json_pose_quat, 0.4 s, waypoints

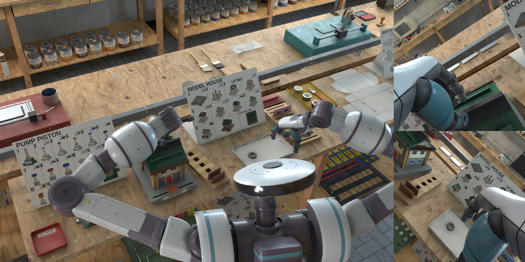R 582 -229 229, 5 -1 -100, 78 63 3, 64, tips 21 0 153, 22 115 154, 8 55 93. L 662 298 239, 7 0 -100, -93 -36 -7, 18, tips 21 -39 153, 34 -77 154, 9 -77 154. Camera -663 388 1449, 74 -14 -66, -16 -99 3
{"right": {"position": [0.582, -0.229, 0.229], "rotation": [0.025, 0.433, 0.901, 0.007], "gripper": 0.064, "thumb": [0.021, 0.000, 0.153], "index": [0.022, 0.115, 0.154], "middle": [0.008, 0.055, 0.093]}, "left": {"position": [0.662, 0.298, 0.239], "rotation": [0.022, -0.825, 0.564, -0.029], "gripper": 0.018, "thumb": [0.021, -0.039, 0.153], "index": [0.034, -0.077, 0.154], "middle": [0.009, -0.077, 0.154]}}

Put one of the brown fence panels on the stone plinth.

{"right": {"position": [0.582, -0.171, 0.206], "rotation": [0.061, 0.301, 0.952, 0.016], "gripper": 0.061, "thumb": [0.021, 0.001, 0.153], "index": [0.022, 0.113, 0.154]}, "left": {"position": [0.663, 0.320, 0.282], "rotation": [0.012, -0.785, 0.619, -0.019], "thumb": [0.021, -0.038, 0.153], "index": [0.034, -0.078, 0.154]}}
